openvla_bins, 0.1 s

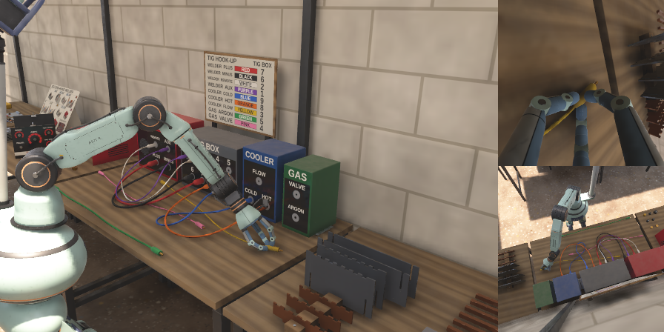R 64 267 1562, 60 80 -4, -3 -2 -100, 12, tips 0 -12 145, 13 7 146, -12 8 146. Base. Camera 782, 1 -94 -33

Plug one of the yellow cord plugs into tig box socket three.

127 128 128 128 128 128 0 128 127 129 129 129 129 126 129 129 128 128 128
